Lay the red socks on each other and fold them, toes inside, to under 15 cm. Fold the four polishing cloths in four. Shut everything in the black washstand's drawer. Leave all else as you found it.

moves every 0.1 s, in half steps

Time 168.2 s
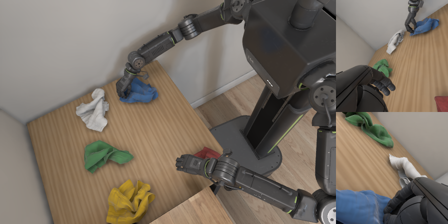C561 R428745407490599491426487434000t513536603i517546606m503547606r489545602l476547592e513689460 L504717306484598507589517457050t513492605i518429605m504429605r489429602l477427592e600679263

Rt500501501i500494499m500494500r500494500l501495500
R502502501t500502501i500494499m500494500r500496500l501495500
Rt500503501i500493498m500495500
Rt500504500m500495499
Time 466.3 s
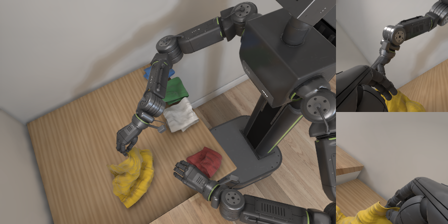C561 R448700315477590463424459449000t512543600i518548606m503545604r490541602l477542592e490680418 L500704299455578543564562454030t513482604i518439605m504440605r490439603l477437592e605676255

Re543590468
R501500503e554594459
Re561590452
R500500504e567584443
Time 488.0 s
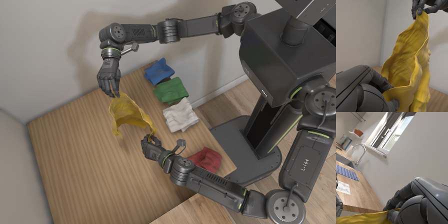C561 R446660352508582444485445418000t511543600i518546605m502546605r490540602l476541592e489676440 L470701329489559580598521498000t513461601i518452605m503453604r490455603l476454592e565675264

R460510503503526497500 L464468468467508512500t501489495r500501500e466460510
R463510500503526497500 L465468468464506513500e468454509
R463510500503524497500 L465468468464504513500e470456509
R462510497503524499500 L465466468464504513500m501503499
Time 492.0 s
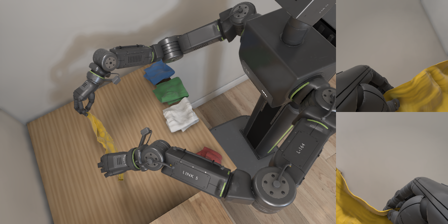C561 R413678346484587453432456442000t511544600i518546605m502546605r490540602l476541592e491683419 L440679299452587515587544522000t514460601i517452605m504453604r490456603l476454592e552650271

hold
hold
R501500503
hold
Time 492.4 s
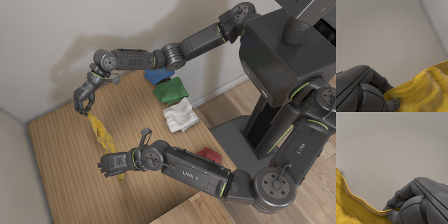C561 R413679346484587453431456442000t511544600i518546605m502546605r490540602l476541592e493686413 L440679299452587515587544522000t514460601i517452605m504453604r490456603l476454592e552650271

hold
hold
hold
hold
R492500499 L493500495
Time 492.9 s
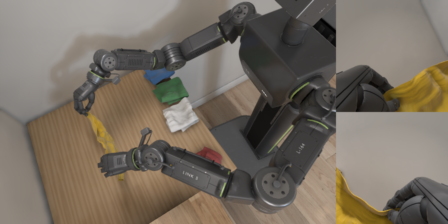C561 R413679346484587453431456442000t511544600i518546605m502546605r490540602l476541592e493686413 L440679299452587515587544522000t514460601i517452605m504453604r490456603l476454592e552650271

R480502496e489472495 L482502491
R469506491 L474506485
R473512497 L479512489
R525538523502498501500 L528540516498502499500
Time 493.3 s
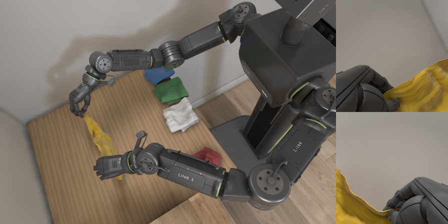C561 R409680345485587453431456442000t511544600i518546605m502546605r490540602l476541592e491682412 L436680297453587515587544522000t514460601i517452605m504453604r490456603l476454592e550650273

R587572556501494503500 L590574550496502498500e545544458
R645618584503492503500 L645618579496504500500
R678652599503490503500 L676650597495506502500
R689678602503488503500 L686674605e580624464
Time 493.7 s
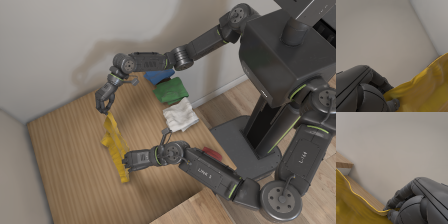C561 R429699358484587453434455439000t511544600i518546605m502546605r490540602l476541592e502703427 L457700309453587513588544519000t514460601i517452605m504453604r490456603l476454592e559661266

R688688599503488503500 L684682604497506501500e575626481
R672670592503488503500 L668664595497508501500e567614495
R654642583504488502500 L651636586497508501500e557598504
R629600570504488502500 L628596572497508501500e545574506
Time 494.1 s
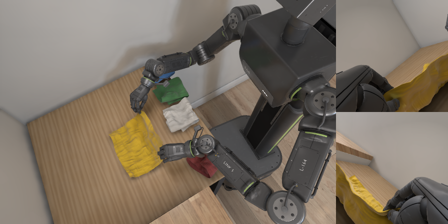C561 R455725372485587454439455435000t511544600i518545605m502546605r490540602l476541592e529721448 L482725323453587513588545515000t514460601i517452605m504453604r490456603l476454592e570679264

R606566557504488502500 L606564559497506501500
R579540544503488503500 L579538544496506498500
R559522531503488503500 L556522532496506498500
R535512519 L535512521
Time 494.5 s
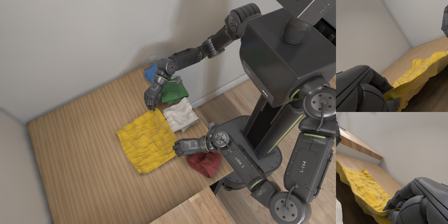C561 R467731379486588454444455431000t511544600i518545605m502546605r490540602l476541592e542722459 L495731330453588512588545511000t514460601i517452605m504453604r490456603l476454592e575687264

R520504510
hold
hold
hold
hold
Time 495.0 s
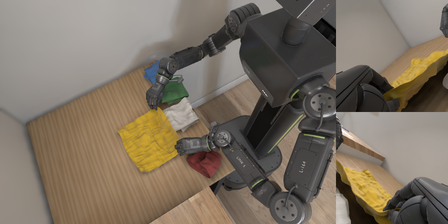C561 R469732379486588454445455430000t511544600i518545605m502546605r490540602l476541592e543721461 L496732331454588512589545510000t514460601i517452605m504453604r490456603l476454592e575687264

R493484495504502495500 L493482495502500496500
R482468491506506492500 L482466491502498490500
R470454483509510489500 L471454486503496486500
R463452480510512487500 L464452483504496484500e468448493
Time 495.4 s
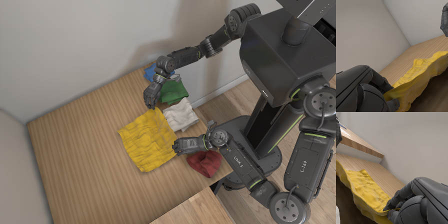C561 R466727378489590458441460430000t511544600i518545605m502546605r490540602l476541592e539721459 L493728330458590513591541512000t514460601i517452605m504453604r490456603l476454592e574684264

R457452478512512487500 L458454481504496484500e467448495
R452456476512512487500 L453458476505494483500
R449462472512512487500 L448464474505494483500
R443468470512512487500 L444468473505494483500
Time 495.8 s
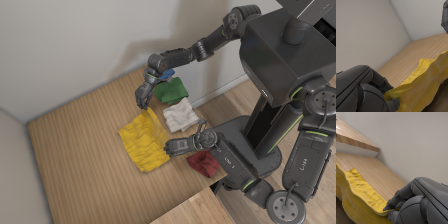C561 R458721374493593464434469432000t511544600i518545605m502546605r490540602l476541592e528719452 L486722326466593514594531515000t514460601i517452605m504453604r490456603l476454592e568677263

R439478469512512487500 L441476471504496484500
R436484467512512487500e431470448 L439484470504496484500
R436494467510512487500e431462457 L437494470505496483500
R434502466510514487500t507523485e437462454 L435502469506494481500
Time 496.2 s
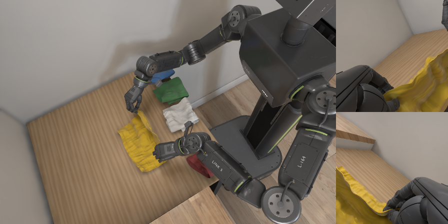C561 R448720369499595470428478435000t511544600i518545605m502546605r490540602l476541592e517715444 L476720321475595516596522518000t514460601i517452605m504453604r490456603l476454592e563672265

R434512466510514487500 L435510469505496478500
R434520466512514487500 L435520469505496478500
R436530467512514487500 L435528469505496478500e449484535
R438538468512514487500 L439536470505496478500
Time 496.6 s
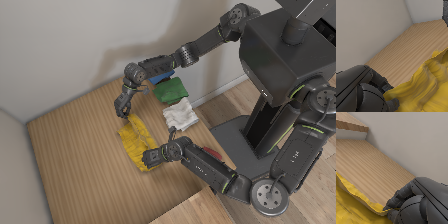C561 R438723364503597475422487439000t511544600i518545605m502546605r490540602l476541592e508709435 L467723317486597518597511520000t514460601i517452605m504453604r490456603l476454592e556669269

R441546469510514487500 L441544471505496476500
R445554471510514487500 L446552473505496476500
R451560473510514487500 L450558475505496476500
R455566477512514487500 L455564479505496476500
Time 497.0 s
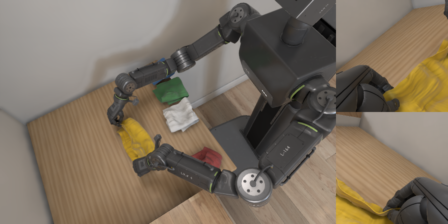C561 R428732359510598480417498445000t511544600i518545605m502546605r490540602l476541592e503704425 L457732312500598522597495523000t514460601i517452605m504453604r490456603l476454592e548669276

R463570480512514487500 L460568481505496476500
R468570483512514487500 L467568484505496478500
R479552489 L480550490
R492530494504506495500 L491528496501498492500
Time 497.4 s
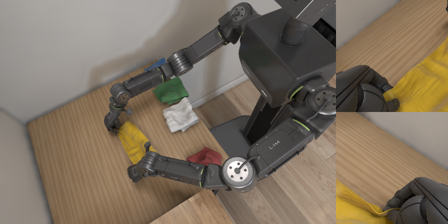C561 R423742357516598485413507450000t511544600i518545605m502546605r490540602l476541592e500699415 L452742310511596524596483524000t514460601i517452605m504453604r490456603l476454592e541675287

hold
hold
hold
hold
R500498500501500503500i498480490 Lt501492496i500509497
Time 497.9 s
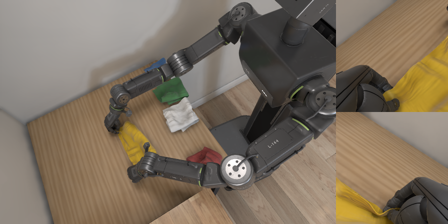C561 R423743357516598485413507451000t511544600i518545605m502546605r490540602l476541592e500698414 L452743310512596524595482524000t514460601i517452605m504453604r490456603l476454592e540676289

Rt505515491i498485493m502492496r500502500l500502500 L501498498t501494498i500508498m500502500
R499496497500500504500t503498500i499497498m501499498r500507500l500506500 L499498497t500498499i500505498m500501500r500498500l500499500
R499496497500500506500t502488504i499502500m501501500r500508500l500507500 L499498497t499506502i500500499m500498501r500495500l500495500
R499496497500500506500t502480504i499508500m500507499r500511500l500512500 L499498497t499513503i500495500m500494501r500493499l500493500
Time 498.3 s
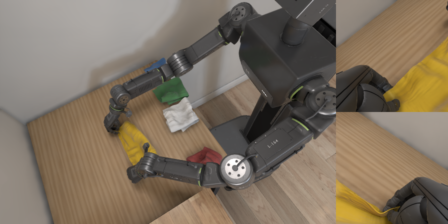C561 R422743356514598485413505451000t511543600i518546605m503548606r490545602l477546592e500698414 L451743309512596524595482524000t514461602i517452605m504453604r490455602l476453592e540676289

R499498497500500506500t503482505i499505500m500502499r500505500l500506500 L499496497i500497500m500495501r500494500
R499498497500500506500t503481503i499509500m500507500r500508500l500507500 L499496497t499513502i500493501m500493501r500492500l501493500
R499494497501500507500t500495501i500503500m500502500r500503500 L499494497499500502500t500505500i500498500m500497500r500496500l501496500
R499482497501500509500t499496500i500505500m500506500r500507500l500506500 L495482496496498509500t500506500i500495500m500495500r500494500l500494500
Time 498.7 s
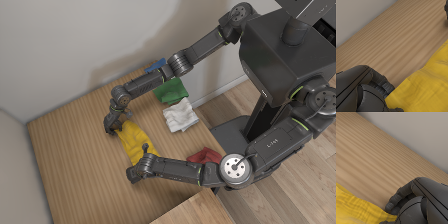C561 R421743356511598485413502451020t514521605i517555605m503554605r490553602l477555592e500699414 L450743308512596524595482524017t512475604i517446605m504446606r490446602l477445592e539676290

R497470497499500513500t499501499i500501500m500502500r500503500l500504500 L493470495491494518500t500501500i500499500m500498500r500498500l500498500
R497460497498500514500t499498499i500504500m500504500r500505500l500505500 L490458492487492525500t500504500i500496500m500496500r500496500l500496500e509472473
R497454497498500516500t500499500i500502500r500502500l500503500 L492454494487492527500
R503452497501500513500t500495500i500506500m500506500r500506500l500506500 L497452501487490521500t500506500i500494500m500494500r500494500l500494500
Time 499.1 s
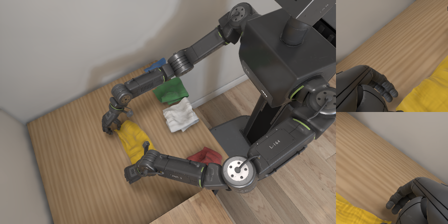C561 R420738355504599485413496451024t513521604i517557605m503557605r490558602l476560592e500700416 L448738307500598519596495528023t513479604i517443605m504442605r490442602l477441592e541672286

R509452499504500510500t500497500i500503500m500503500r500503500l500502500 L503452508486488514500t500502500i500498500m500498500r500498500l500498500
R513452499506502507500t500493500i500507500m500507500r500507500l500507500 L507450514486488507500t500507500i500493500m500494500r500493500l500493500
R517454501507502505500t500498500i500502500m500502500r500502500l500502500 L510454517486488503500t500503500i500498500m500498500r500498500l500498500
R527464503507500503500t500493500i500507500m500507500r500506500l500507500 L516464524488488502500t500508500i500493500m500493500r500493500l500493500
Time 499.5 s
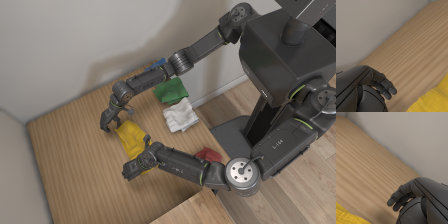C561 R421730355499599488413493452035t512516604i518563605m503564605r490564602l476566592e501701418 L448730308493599511594502534035t512484604i517437605m504437605r490436602l477435592e541667283

R538478503506500500500t500498500i500502500m500502500r500502500l500502500 L525478530490490498500t500502500i500498500m500498500r500498500l500498500
R546488504507500499500t500492500i500507500m500507500r500507500l500507500 L531488535492492499500t500507500i500493500m500493500r500493500l500493500
R548494505t500498500i500501500m500501500r500502500l501501500 L535494536493492497500t500502500i500498500m500498500r500498500l500498500
R550496505505500498500t500493500i500506500m500506500r500507500l501506500 L537496537494492498500t500507500i500493500m500493500r500493500l500494499
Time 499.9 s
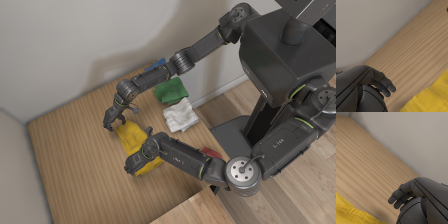C561 R427728355499600491413494451046t512510604i518569605m503569605r489569602l476571592e502703420 L452728313493600506592504539046t512490604i517432605m504431605r489431602l477429592e541666283

R548496505505500498500t500492500i500508500m500508500r500508500l501505499 L535496536494492498500t500508500i500492500m500492500r500492500l500495499e492492508
R535496504 L526498526496494498500
Rl500503499
Ll500499500
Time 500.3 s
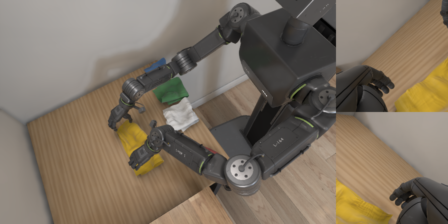C561 R433727356499600493413496451061t512503604i518576605m503576605r489577602l478574592e504706422 L456727318494600503590504542060t512497604i517424605m504424605r489424602l477424591e541665284

Ll500498500
hold
hold
R503512499502500501500t500503500i500498500m500499500r500498500l500499501 L504512502498498499500
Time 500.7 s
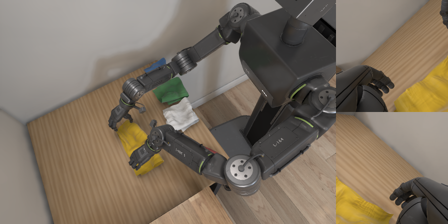C561 R433727356500600493413497451061t512502604i518576605m503576605r489577602l477578591e504706422 L457728318494600503590504543061t512498604i517424605m503424605r489423602l477424591e541664284

R501528498t501509500i500495500m500497500r500496500l500497501 L506528502499496497500t500499500i500501500m500501500r500501500
R499540497504500502500t500501500i500499500m500499500 L506542502499494497500
R498544499t500505500i500497500m500498500 L506548502499494497500t500501500i500499500m500499500r500499500l500498499
R502542501t500501500i500499500 L507544505
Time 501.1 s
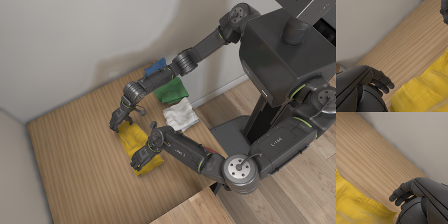C561 R433733356499600495413497451055t513507605i518574605m503575605r489573602l477575592e505707422 L457733318496600502589503545060t512497604i517424605m504424605r489424602l477424591e540668285

R506538502t500498500i500501500m500501500r500502500l500502499 L508538506t500502500i500498500m500498500r500498500l500497499
R507534503t500494500i500504500m500502500r500504500l500503499 L509532504i500498500m500498500r500498500
R509532504t500496500i500502500m500501500r500502500l500502500 L507530503t500502500i500498500m500498500r500498500l499495498
R509532504t500494500i500504500m500504500r500504500l500503499 L507530503t500502500i500498500m500498500r500498500
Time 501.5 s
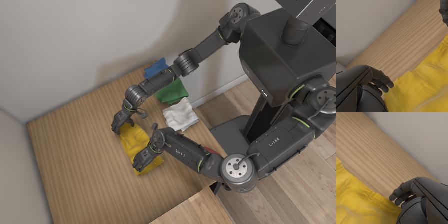C561 R434739356499600495413497451059t513504605i518575605m503576605r489576602l477578591e507709422 L458739319496600502589503546065t512499604i518422605m503422605r489421602l477421590e540671287

R509532504t500497500m500502500r500502500 L507530503
R507524505t500496500i500504500m500503500r500503500l500503499 L507524503
R507518503t500497500m500502500r500503500l500503499 L506518502e497508507
R507514503m500502500 L504514502e494502508
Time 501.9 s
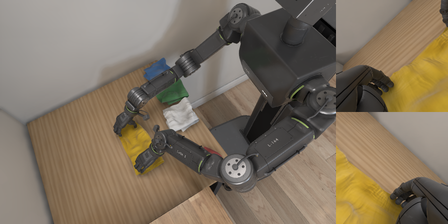C561 R434743357499600495413497451066t512500605i518579605m503579605r489579602l477580590e509710423 L459743319496600502589503546067t512501604i518421605m503421605r489420602l477421590e540674287

R506512502t500497500i500502500m500502500 L502510501e494502508
R506512502i500501500 L502510501
R504510502 L504510502
R504508502 L504508500
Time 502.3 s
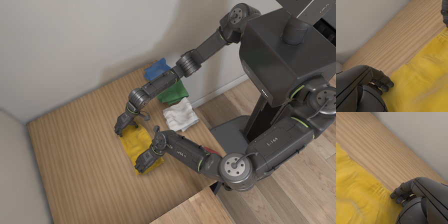C561 R435745357499600495413497451070t512498605i518580605m503580605r489581602l477581589e509711423 L459745319496600502589503546068t512501604i518421605m503421605r489420602l477421590e540674288

R504508502501500498500 Lt501500500
hold
Rt501499499 Lt501501500
R502506501
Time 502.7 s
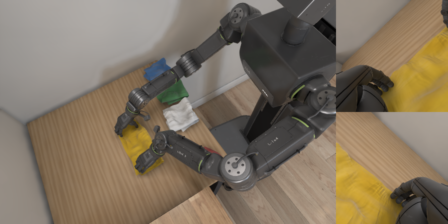C561 R435745357500600496413498451070t512498605i518580605m503581605r489581602l477581589e509710422 L459745319496600502589503546067t512500604i518421605m504420605r489420602l477421590e540674288

hold
R504506502
R512506503t501499500 L513508501t501502500
R524504505 L523506501
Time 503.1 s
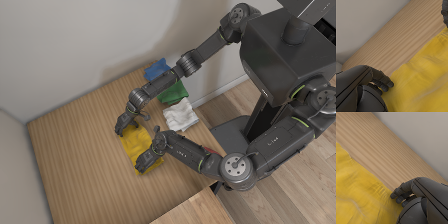C561 R436745357500600495413498451070t512498604i518580605m503581605r489581602l477581589e509711423 L459745319496600502589503546067t513500604i518421605m504420605r489420602l477421590e540674288

R532504507m501499501 L533506503
R538504507t501498501 L538506503m499502500
R538504507 L540506503
R538506507 L540506502t499502500
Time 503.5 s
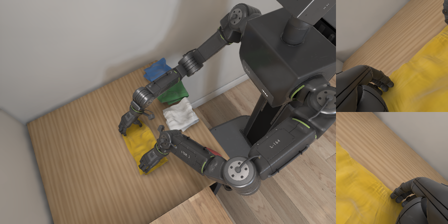C561 R440745358500600495413497451071t512498605i518580605m504582606r489581602l477581589e512713426 L464745319496600502589503546068t514501604i518421605m503420605r489420602l477421590e542674285

R537506509t501499500 L540506502m500502500
R537506509t501503500i500498500r500496500l500497501 L539506501t498502500
R539506510t501509501i500495501m499498500r500495500l500496502 L540506503t498501500
R538504507t501515501i500491501m499496500 L538504503e510500487
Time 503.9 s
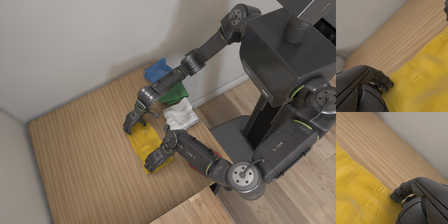C561 R446745359500600495413497451066t512502605i518579605m504581606r489578602l477579590e515716428 L470745320496600502589503546068t514502605i518421605m503421605r489420602l477421590e545674282

R528492505t501511501r500497500l500498501 L530492501t498501500e508490486
R516480502t502503500i500497500r500498500l500498501 L518478499t498501500m500501501
R508466501t502497499r500497500l500497501 L507466499
R504456502t500495499i500502499r500497500 L504456502t500499500m500499500
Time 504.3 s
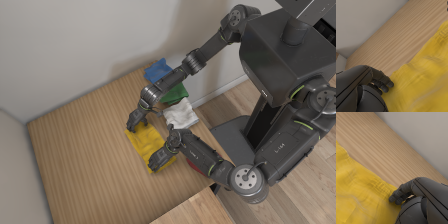C561 R449743360500600496413498451052t513510606i518572606m503578606r489574602l477576591e516717430 L473743320496600502589502546069t512502605i518421605m503421606r489420602l477420590e546672279

R504452502t500495499i500501499m500498499r500497500l500497500 L504452502
R504456502t500489499i500508499m500503499r500508500l500507497e482484501 L504454502
R502466501m500504500 L503468499
Ri500506500
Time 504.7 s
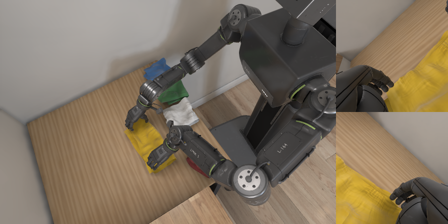C561 R449736360500600495413497451066t513501605i518579605m503579605r489578603l477579590e514715430 L473736320496600502589503546068t512501605i518421605m503420605r489420602l477420590e546668278

hold
L502496501
hold
hold
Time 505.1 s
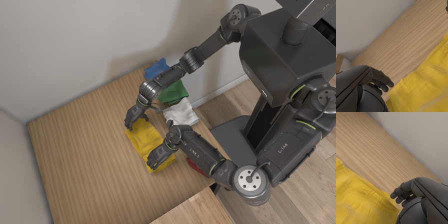C561 R449735360500600495413498451070t513498604i518581605m503581605r489581602l477581589e513714431 L473735320496600502589503546068t512501605i518421605m503420605r489420602l477420590e546668278

R506490496501490503500 L510484491499500502500
R508482490500480504500e485486511 L518470482498500504500
R510476487500474506500e476478522 L524458473
R510474487500470506500e476476522 L527454470500500506500
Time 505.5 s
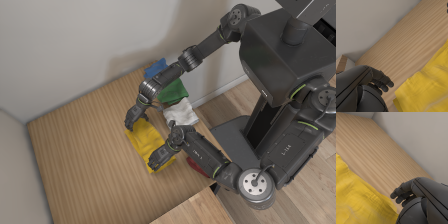C561 R450732358498600496418496443070t513498604i518581605m503581605r489581602l477581589e512713432 L475730317494600502589504546068t512501605i518421605m503420605r489420602l477420590e549666275

R509474489500470506500e480478518 L528452468
R509474489500468506500 L528454468500500506500
R512480486500464506500 L528460468500500506500
R514486482500458506500t500501500m500499500 L528468468500502506500
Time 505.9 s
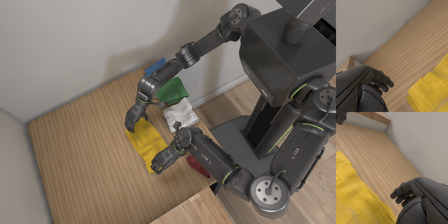C561 R451729356495600495430493429070t513498604i518581605m503581605r489581602l477581589e509710435 L479724312491600501589508546068t512501605i518421605m503420605r489420602l477420590e554662269

R517492481500456506500 L530472469500502506500
R515494478500454506500 L531474467498504506500e541480469
R517496479500454504500 L531474467498504506500
R517496479498454504500i500499500r500499500 L531476467500504506500
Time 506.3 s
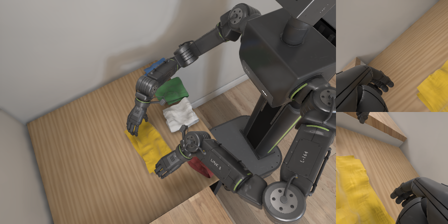C561 R453728353494600494450491414069t513499604i518581605m503580605r489581602l477581589e507708435 L484720307487599501589511544068t512501605i518421605m503420605r489420602l477420590e561660264

R517496481498452504500 L530476469500504506500
R515496480498452504500 L530476469500502506500
R515496480498452506500 L530476469500502506500
R515496480500454506500l500499501 L530476469500502506500
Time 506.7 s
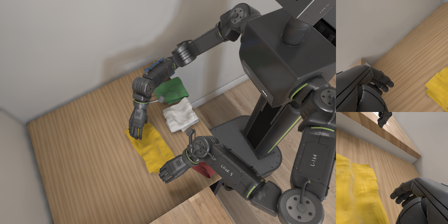C561 R456728349493599491475490404068t513499604i518580605m503580605r489580602l477582589e505705435 L488716302484599501589514542068t512501605i518421605m503420605r489420602l477420590e569658260

R517496479500454504500 L531476467500504506500
R515496478500454504500 L530476469498504506500
R515502480502454501500e479476476 L529480471498504506500
R514508482503454499500e474468479 L528484475498504506500
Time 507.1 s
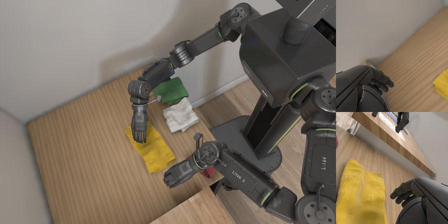C561 R458728346494599490500490400068t513499604i518580605m503580605r489580602l477580590e502703431 L492712297481598501590518540068t512501605i518421605m503420605r489420602l477420590e577657256

R513514484503456497500e471462477 L528486479498504506500
R511518485505456498500e472460473 L528488479
R511518485506458496500e473458467 L528490479498504504500
R510518487506458496500e475460461 L526490478498504506500
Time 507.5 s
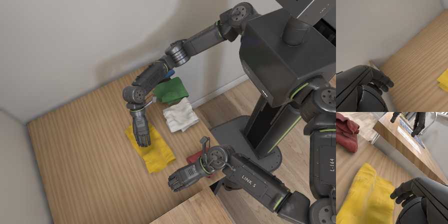C561 R460731343497600492524493403068t513499604i518580605m503580605r489580602l477580590e498697428 L496711293478598500590520538068t512501605i518421605m503420605r489420602l477420590e584657254

R511518485506458496500e477460456 L526490478498504506500
R511518485506458496500e480460449 L527490481498504506500
R511518485506456496500e484460439 L527490481498504504500
R510516487505460498500e487464438 L525490480498504504500
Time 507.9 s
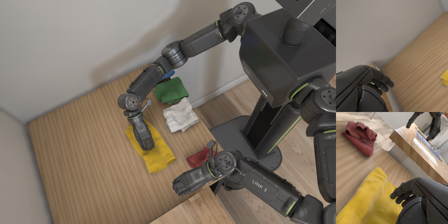C561 R461734340501600496546495411068t513499604i518580605m503580605r489580602l477580590e494691421 L500709290475597499590523536068t512501605i518421605m503420605r489420602l477420590e591657253

R508512490505470498500e492470451 L519492486
hold
hold
R501498503500498500500
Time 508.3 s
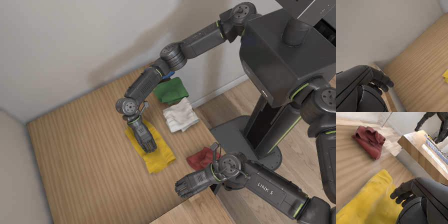C561 R462735339502600497555497416068t513499604i518580605m503580605r489580602l477580590e493687415 L502709288475597500590524535068t512501605i518421605m503420605r489420602l477420590e595656252

hold
R501498503
R503500503
R505512504
R506526507e500500500
